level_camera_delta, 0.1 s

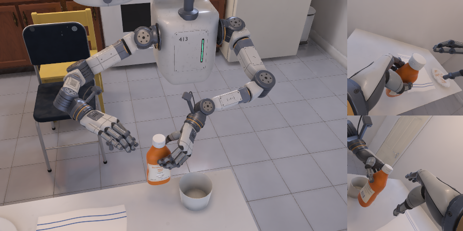R -153 714 705, 46 83 -31, 70 -56 -44, 96, tips 15 -12 123, 21 106 124, 4 106 125, -13 107 122, -28 104 102. L -40 781 734, -86 46 -21, -24 -1 97, 45, tips 15 -19 124, 20 -78 125, 4 -78 126, -14 -77 122, -27 -73 109. Camera 1016, 0 64 77, 100 -1 0

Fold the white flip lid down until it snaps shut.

R500500501t500500500i500500500r500500500 L519499500499500500485t504468490i500519496m501512497r500505499l500500500
